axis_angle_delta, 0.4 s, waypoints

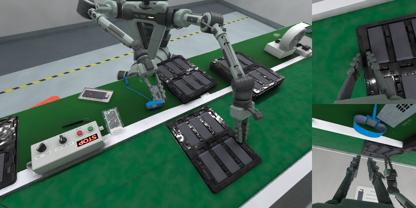R 676 256 108, 60 60 -53, -71 70 0, 23. L 721 643 17, 31 33 -89, 72 -70 0, 16. Camera 1167 370 631, -63 -16 -76, -28 96 2

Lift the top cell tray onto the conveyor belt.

right position: -0.7 -0.7 0.7; rotation: -0.92 0.31 0.25 0.4
left position: 0.1 0.2 -0.3; rotation: 0.45 -0.85 0.28 1.7; gripper: 0.0
